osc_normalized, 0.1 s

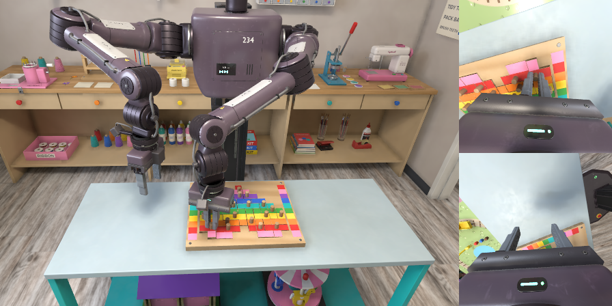R 449 -258 126, 0 0 -100, -94 35 0, 66. L 526 -89 38, 0 0 -100, -33 -94 0, 10. Base. Camera 1133 -96 651, -84 7 -53, 6 100 3

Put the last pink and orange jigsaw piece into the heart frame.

[0.000, 0.000, 0.000, 0.000, 0.000, 0.000, -0.20, 0.004, 0.001, -0.004, 0.000, 0.000, 0.000, 0.99, 0.000, 0.000, 0.000]
